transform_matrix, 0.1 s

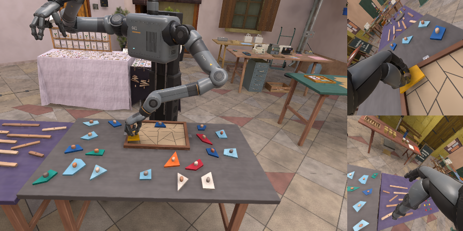R 525 -209 527, 0 0 -100, 100 0 0, 96, tips 17 -13 122, 29 106 123, 6 107 125, -13 40 67. L 397 123 62, 1 1 -100, -63 77 0, 7, tips 17 -36 123, 25 -62 125, 6 -58 124, -14 -42 57. Base. Camera 1073 706 674, -77 -40 -49, -49 87 6
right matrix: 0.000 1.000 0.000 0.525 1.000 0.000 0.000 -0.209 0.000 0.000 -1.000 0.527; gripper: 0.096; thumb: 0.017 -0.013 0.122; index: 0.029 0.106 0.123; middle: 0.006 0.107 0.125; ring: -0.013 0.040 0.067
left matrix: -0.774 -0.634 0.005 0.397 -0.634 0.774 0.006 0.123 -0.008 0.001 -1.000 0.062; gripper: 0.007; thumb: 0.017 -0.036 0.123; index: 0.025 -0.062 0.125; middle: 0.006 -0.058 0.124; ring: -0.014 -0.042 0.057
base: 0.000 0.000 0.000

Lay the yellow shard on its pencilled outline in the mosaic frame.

right ring: -0.013 0.040 0.068
left matrix: -0.773 -0.635 0.005 0.397 -0.635 0.773 0.004 0.123 -0.007 0.000 -1.000 0.062; gripper: 0.000; thumb: 0.019 -0.050 0.118; index: 0.024 -0.054 0.122; middle: 0.006 -0.052 0.122; ring: -0.013 -0.042 0.057
